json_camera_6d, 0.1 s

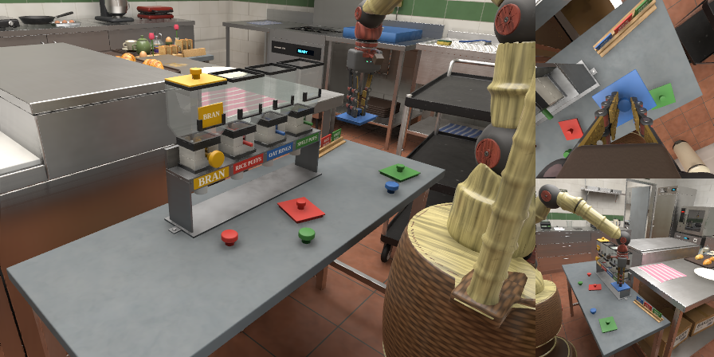R 280 -215 1290, -4 90 43, 95 -10 29, 24. Base. Camera 566, 3 -90 -43
{"arm": {"position": [0.280, -0.215, 1.290], "rotation": [-0.304, -0.419, 0.856, 0.952, -0.099, 0.290], "gripper": 0.024}, "base": [0.000, 0.000, 0.000]}

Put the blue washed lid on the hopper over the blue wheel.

{"arm": {"position": [0.266, -0.259, 1.251], "rotation": [-0.304, -0.413, 0.858, 0.952, -0.096, 0.291], "gripper": 0.019}, "base": [0.000, 0.000, 0.000]}
